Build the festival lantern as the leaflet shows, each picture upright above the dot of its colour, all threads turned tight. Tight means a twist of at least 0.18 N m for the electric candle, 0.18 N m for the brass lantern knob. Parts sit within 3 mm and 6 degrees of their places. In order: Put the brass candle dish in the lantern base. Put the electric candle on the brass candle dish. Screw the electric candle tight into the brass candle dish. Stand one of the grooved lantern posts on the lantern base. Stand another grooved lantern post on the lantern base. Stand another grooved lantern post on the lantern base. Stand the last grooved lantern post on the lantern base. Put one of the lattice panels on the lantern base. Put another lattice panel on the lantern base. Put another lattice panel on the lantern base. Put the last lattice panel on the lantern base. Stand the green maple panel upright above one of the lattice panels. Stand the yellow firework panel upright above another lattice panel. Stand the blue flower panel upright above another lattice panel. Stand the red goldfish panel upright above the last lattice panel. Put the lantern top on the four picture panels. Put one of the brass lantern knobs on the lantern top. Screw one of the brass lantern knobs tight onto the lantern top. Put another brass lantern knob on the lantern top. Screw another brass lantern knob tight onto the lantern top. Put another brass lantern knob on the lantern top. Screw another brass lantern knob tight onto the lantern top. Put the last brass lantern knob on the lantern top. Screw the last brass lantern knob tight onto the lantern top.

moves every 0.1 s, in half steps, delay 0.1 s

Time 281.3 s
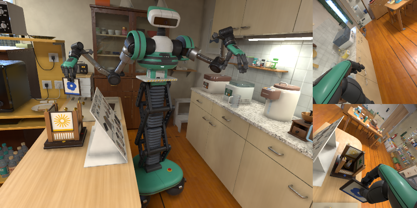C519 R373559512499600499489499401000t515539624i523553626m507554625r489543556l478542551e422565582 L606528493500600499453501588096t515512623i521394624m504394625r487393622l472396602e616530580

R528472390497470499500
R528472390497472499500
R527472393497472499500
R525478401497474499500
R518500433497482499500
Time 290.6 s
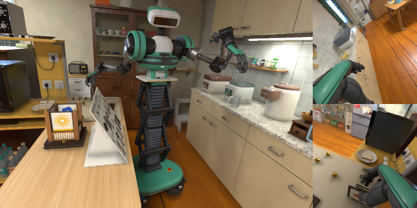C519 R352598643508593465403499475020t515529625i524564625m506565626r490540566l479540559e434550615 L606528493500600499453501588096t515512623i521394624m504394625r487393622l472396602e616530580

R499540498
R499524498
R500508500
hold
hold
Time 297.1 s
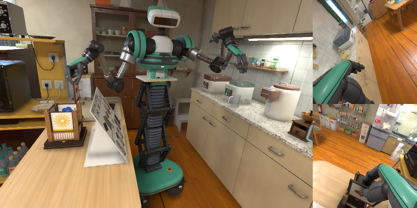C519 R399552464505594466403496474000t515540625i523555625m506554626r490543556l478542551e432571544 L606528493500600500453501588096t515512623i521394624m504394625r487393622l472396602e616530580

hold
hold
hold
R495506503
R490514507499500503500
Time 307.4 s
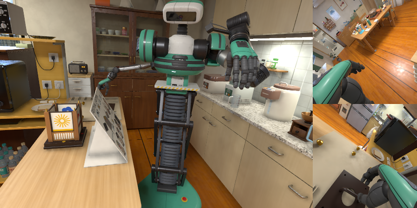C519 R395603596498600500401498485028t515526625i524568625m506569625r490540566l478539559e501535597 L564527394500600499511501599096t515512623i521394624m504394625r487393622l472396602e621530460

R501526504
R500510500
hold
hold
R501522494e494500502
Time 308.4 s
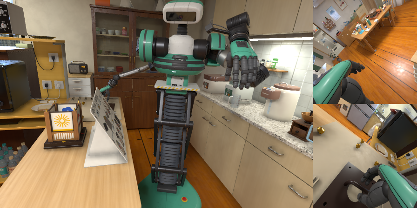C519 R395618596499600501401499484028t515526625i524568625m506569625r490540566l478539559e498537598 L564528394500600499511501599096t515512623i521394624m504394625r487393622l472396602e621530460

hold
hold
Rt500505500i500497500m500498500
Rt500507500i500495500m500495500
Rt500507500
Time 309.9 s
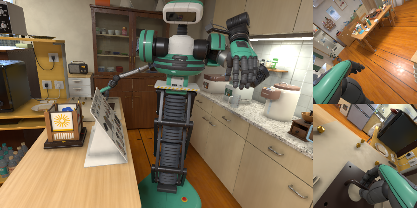C519 R395618596499600501401499484008t515537624i524560626m506560625r490540564l479539557e497537598 L564528394500600499511501599096t515512623i521394624m504394625r487393622l472396602e621530460

R499450498i499494498r500500497l500500498e518494498
R500456500m500496498r500500497l500500498e513496498
R500474500
Ri499496499r500501498l500501498
hold
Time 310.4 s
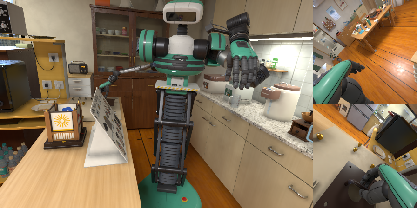C519 R396608596499600501401499484008t515536624i524559625m506559625r490540560l479540554e501536598 L564528394500600499511501599096t515512623i521394624m504394625r487393622l472396602e621530460

hold
R501470497r499501498l500501499e509498499
R499442488498500501500e515496497
R496432457e511496498
R492438426e502498499
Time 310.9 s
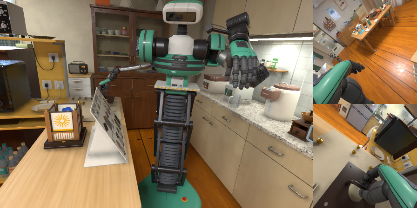C519 R395601594498600500401498485008t515536624i524559626m506559625r490542557l478541552e502536597 L564527394500600499511501599096t515512623i521394624m504394625r487393622l472396602e621530460

R487444405500498500500e493504500
R487446401
R487448398499498498500
R488448400e463500510
R488448400e453498512
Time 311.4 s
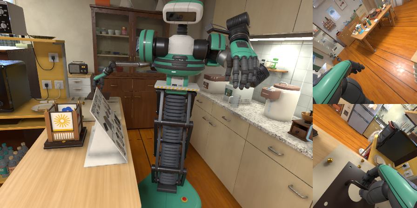C519 R393587570499600500401499483008t515536624i524559626m506559625r490542557l478541552e500536597 L564528394500600499511501599096t515512623i521394624m504394625r487393622l472396602e621530460

R488450400500498500500e442500510
R487452398e432500510
R488454395499498498500e424520498
R488458392499498498500e419556472
R490462391499498498500e417588445
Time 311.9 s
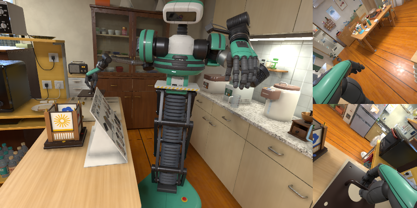C519 R390575543499600500402499482008t515536624i524559626m506559625r490542557l478541552e485538599 L564527394500600499511501599096t515512623i521394624m504394625r487393622l472396602e621530460

R489464390499498498500e408578439
R489464390e398544448
R489468390500498500500
R487472391
R487476391500498500500
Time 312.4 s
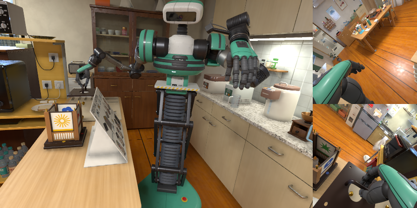C519 R388567515500600499402499481008t515536624i524559626m506559625r490542557l478541552e461552586 L564528394500600499511501599096t515512623i521394624m504394625r487393622l472396602e621530460

R488478388e393484441
R489482387499498498500e396470442
R489484387499498498500e405466434
R490484389e416468424
R490482389498498501500e422462420
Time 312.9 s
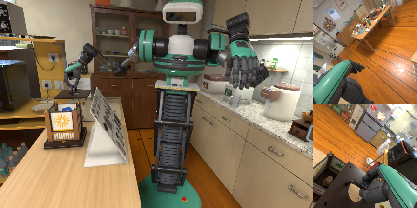C519 R385562487501600500402501480008t515536624i524559626m506559625r490542557l478541552e434548571 L564528394500600499511501599096t515512623i521394624m504394625r487393622l472396602e621530460

R490486391e431456421
R490490399497498499500
R493508432
R498528468
R501526494498498501500
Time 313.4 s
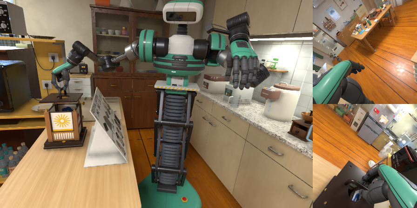C519 R383563463501600499402501479008t515536624i524559626m506559625r490542557l478541552e418537552 L564528394500600499511501599096t515512623i521394624m504394625r487393622l472396602e621530460

R501510502
hold
hold
hold
hold
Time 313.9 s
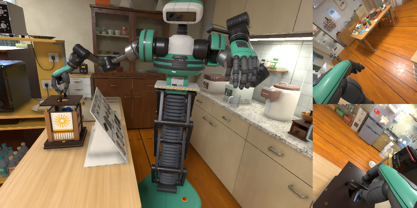C519 R383564464500600499402500478008t515536624i524559626m506559625r490542557l478541552e418538552 L564528394500600499511501599096t515512623i521394624m504394625r487393622l472396602e621530460

R502506499
R503514498
R503518498500498500500
R503514498
R502508499
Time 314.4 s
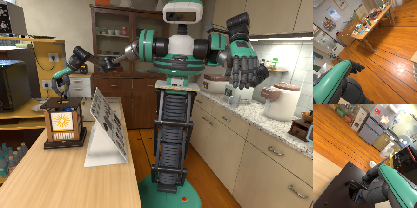C519 R383567463500600499403500477008t515536624i524559626m506559625r490542557l478541552e419539553 L564528394500600499511501599096t515512623i521394624m504394625r487393622l472396602e621530460

hold
hold
hold
R501502502
R502506503498498501500
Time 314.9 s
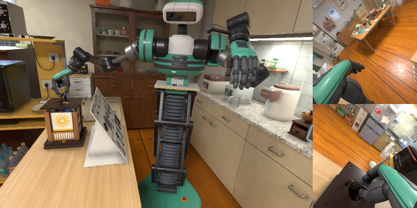C519 R383568463500600499403500477008t515536624i524559626m506559625r490542557l478541552e419539553 L564528394500600499511501599096t515512623i521394624m504394625r487393622l472396602e621530460

R502508503
R501508502
R500510500
R500510500
R500510500
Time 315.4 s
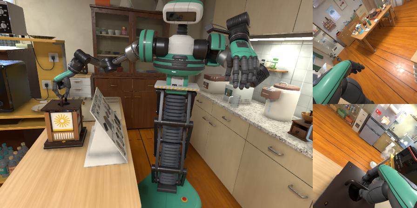C519 R384570463500600498403500476008t515536624i524559626m506559625r490542557l478541552e420540554 L564528394500600499511501599096t515512623i521394624m504394625r487393622l472396602e621530460

R500510500e497494502
R500510500e497494502
R500508500
R500506500
hold
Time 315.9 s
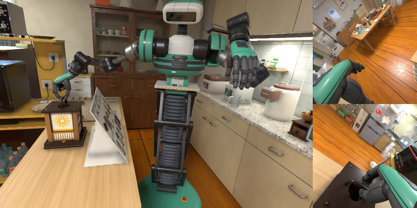C519 R384573463500600498403500476007t515537624i523559625m506559625r490542557l478541552e420540554 L564527394500600499511501599096t515512623i521394624m504394625r487393622l472396602e621530460

hold
hold
hold
R503500501t500503500i500498500m500499500
Rt500499500i500500501m500500501
Ri500501500m500501500
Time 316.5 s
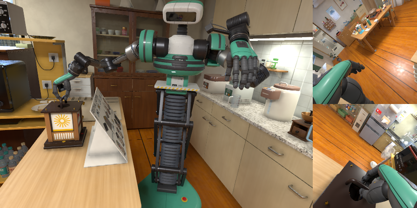C519 R384574463500600498403500476005t515538624i523558625m506559625r490542557l478541552e420540554 L564528394500600499511501599096t515512623i521394624m504394625r487393622l472396602e621530460

Rt500498499i500502499m500502499
Rt500497500i500503499m500503499
Rt500497500i500503500m500503500
Rt500492500i500506500m500506500r500500502l500500502
Rt500493500m500504501r500500504l500500503
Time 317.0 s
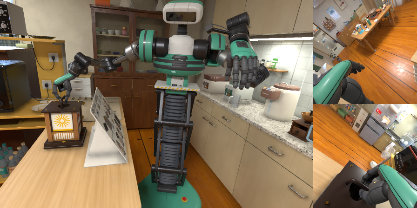C519 R384574463500600498403500476013t515534624i523562625m506562624r490542557l478541552e420540554 L564528394500600499511501599096t515512623i521394624m504394625r487393622l472396602e621530460

Rr500499503l501498505
Rr500497504l500499503
Rr500498504
Rl500500502
hold
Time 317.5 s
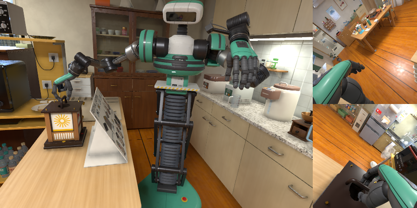C519 R384574463500600498403500476023t515528624i524566625m506566625r490539563l478540557e420540554 L564528394500600499511501599096t515512623i521394624m504394625r487393622l472396602e621530460

Rr500501501
Rr500501501
R500484500r500501501l501499501
R500456500t500499500
R497440514t500493500i500506500m500506500
R494444542t500490500i500509500m500509500
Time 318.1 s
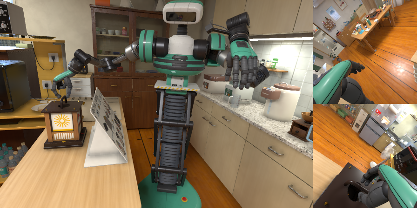C519 R384566464500600498403499476026t515526624i524567625m506567625r490540566l479539560e419539554 L564528394500600499511501599096t515512623i521394624m504394625r487393622l472396602e621530460

R491470573503498501500m500508500
R488504594
R486530605501498502500e568532580
R486544605501496502500e574526583
R488550602e577520576
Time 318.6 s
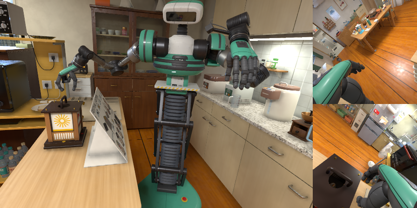C519 R381566484499600498403499475042t515518624i524575625m506575625r490540566l479539560e429546566 L564527394500600499511501599096t515512623i521394624m504394625r487393622l472396602e621530460

R490558596e578516566
R490564589501498502500
R489572584501496502500e580520540
R491580580e582530525
R492582578500498500500e574522520
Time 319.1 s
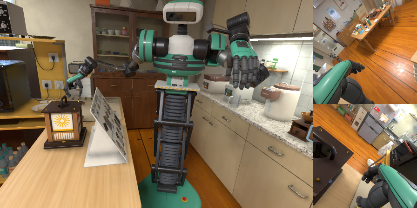C519 R377585509498600499404498472042t515518624i524575625m506575625r490540566l479539560e454552583 L564528394500600499511501599096t515512623i521394624m504394625r487393622l472396602e621530460

R492582575
R492582575501498502500
R494584567501498502500
R495588554
R497582536e514500503
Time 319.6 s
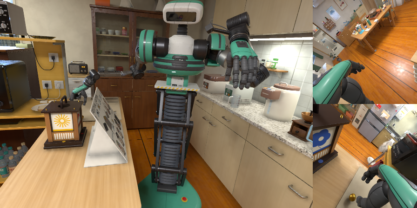C519 R375604525498600500405498470042t515518624i524575625m506575625r490540566l479539560e465553587 L564528394500600499511501599096t515512623i521394624m504394625r487393622l472396602e621530460

R499566517e500498500
R501542504
hold
hold
hold
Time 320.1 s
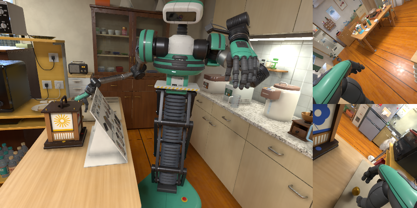C519 R375616529498600500405498470042t515518624i524575625m506575625r490540566l479539560e466553587 L564528394500600499511501599096t515512623i521394624m504394625r487393622l472396602e621530460

R500500500
R500504500
R502522499
R503542498502498499500
R503550498
R502542499500500500500
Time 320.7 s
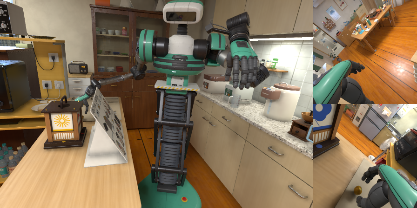C519 R375622529498600500405499470042t515518624i524575625m506575625r490540566l479539560e466556585 L564528394500600499511501599096t515512623i521394624m504394625r487393622l472396602e621530460

R503526501
hold
hold
hold
Rt500505500i500496500m500495500
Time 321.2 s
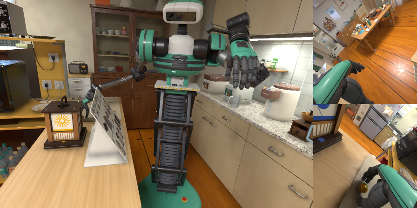C519 R375626528498600500405498470042t515518624i524575625m506575625r490540566l479539560e467557584 L564528394500600499511501599096t515512623i521394624m504394625r487393622l472396602e621530460

hold
Ri500496500m500495500
Rt500503500i500496500m500495500
Rt500503500i500496500m500495500
Rt500503500i500496500m500495500
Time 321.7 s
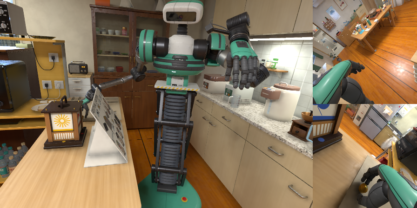C519 R375626528498600500405498470029t515524624i524568625m506567625r490540566l479539560e467557584 L564528394500600499511501599096t515512623i521394624m504394625r487393622l472396602e621530460

Rt500503500i500496500m500495500
Rt500503500i500496500m500495500
Rt500503500i500496500m500494500
Rt500499500i500496500m500500499
Ri500496500
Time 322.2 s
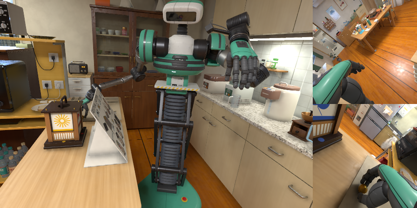C519 R375626528498600500405498470022t515526624i524563625m506562626r490540566l479539560e467557584 L564528394500600499511501599096t515512623i521394624m504394625r487393622l472396602e621530460

Ri500495500m500501499
Rt500504500i500499500m500498500
Rt501510498i499498499m500495499r500500498l500500498
Rt501509498i499499499m500496499r500500497
Rl501500497
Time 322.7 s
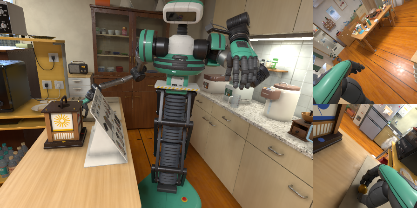C519 R375626528498600500405498470020t515526624i524561625m506562625r490540565l479539559e467557584 L564528394500600499511501599096t515512623i521394624m504394625r487393622l472396602e621530460

R498488501t500508498i500496498m500496498r500500497
R498466501t500509498m500495498r500500497l501501498
R498450501l500500498
R499450498i499496499r500500497l500500498
R500466500l500500498
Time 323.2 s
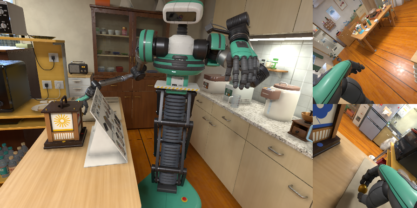C519 R375619529498600500405498470020t515527624i524561625m507562625r490540561l479540555e467555586 L564528394500600499511501599096t515512623i521394624m504394625r487393622l472396602e621530460

R500482500
Rr500501498l500501498
hold
hold
R483482489499492498500m499495498r500501499l500501499
R463464474501484497500e452490493
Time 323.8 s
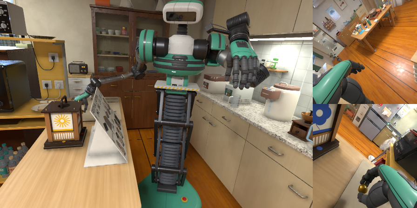C519 R375616529498600500405498470020t515527624i524561625m507562625r490541558l478541552e467554587 L564528394500600499511501599096t515512623i521394624m504394625r487393622l472396602e621530460

R439454456503474493500e422490477
R422458444503466491500r499501499
R411460435504460492500
R410460433504460492500t500511498i499495499m500494498r500501499
R412458434504460492500t500513497r500501499
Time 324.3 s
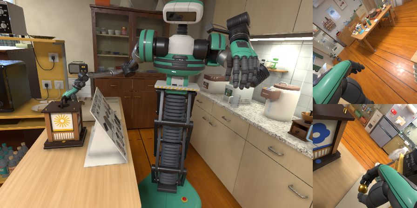C519 R360607517504600503415505448019t515527624i524561625m506562625r490542556l478541551e445549581 L564528394500600499511501599096t515512623i521394624m504394625r487393622l472396602e621530460

R417458433504462495500i499494498m500493497
R427458434504462495500t500514496i499493498m500492497
R436460432507460496500
R449460431507460496500
R462460432507460496500
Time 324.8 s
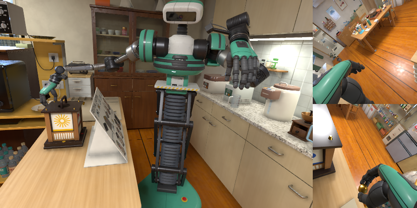C519 R340597500508599510438513422019t515527624i524561625m506562625r490543556l478542551e421538559 L564528394500600499511501599096t515512623i521394624m504394625r487393622l472396602e621530460

R478464438505466497500
R489468445504470499500
R498472451504472499500
R505470451506472498500
R510470447506472498500
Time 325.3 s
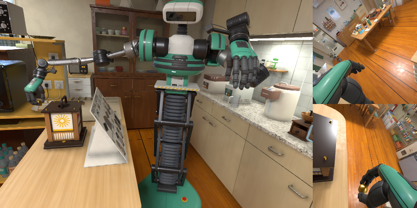C519 R334588486507598518464519409019t515528624i524561625m507562625r490543556l478542551e411527537 L564528394500600499511501599096t515512623i521394624m504394625r487393622l472396602e621530460

R519468442506470498500t501509498i499495499m499493498
R533464435507464500500
R549458426507462500500
R564456426507460500500t500510498
R574458427507460500500
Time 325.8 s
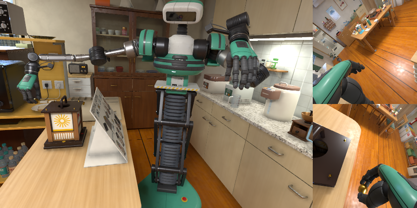C519 R340580472501596526491526404019t515527624i523561626m506561626r490543556l478542551e411523524 L564528394500600499511501599096t515512623i521394624m504394625r487393622l472396602e621530460

R579460428510460501500t500512497i499495498
R583460426510462501500t500514497i499494498m500493497e504496481
R584458427508462502500t500515496e503498472
R581466431507462500500
R575486436506464501500
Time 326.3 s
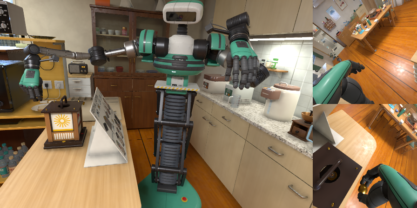C519 R360570453489594533524535409019t515527624i523561625m506561626r490543556l478542551e412523519 L564528394500600499511501599096t515512623i521394624m504394625r487393622l472396602e621530460

R559510448506472501500t500513497
R533534473t500510497i500496498m500494497
R510538493500496500500
R499526503t500510498
Ri499496499
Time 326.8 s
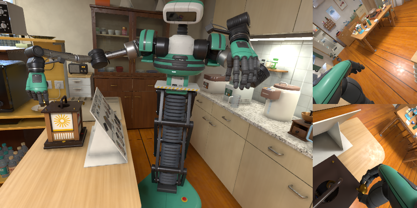C519 R372573443482592534541539417019t515527624i524561625m506561625r490543556l478542551e415527513 L564528394500600499511501599096t515512623i521394624m504394625r487393622l472396602e621530460

hold
hold
hold
R502504499
R503510498502500499500
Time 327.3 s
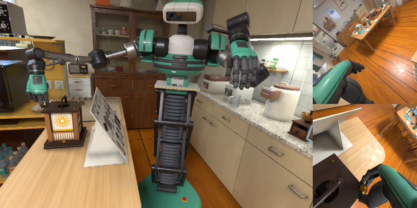C519 R372574443482592534541538417019t515527625i524561625m506561625r490543556l478542551e415528513 L564528394500600499511501599096t515512623i521394624m504394625r487393622l472396602e621530460

R503512498
R502510499
R500508500
hold
R499502503
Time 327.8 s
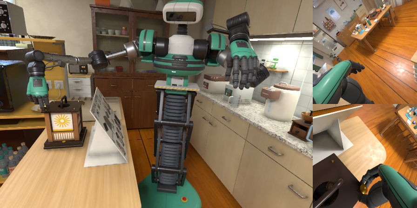C519 R372577443482592534541539417019t515527625i524561625m506561625r490543556l478542551e415528512 L564528394500600499511501599096t515512623i521394624m504394625r487393622l472396602e621530460

R498500504
R497500507
R497500507497500499500
R497498507488500496500
R496498508478500488500
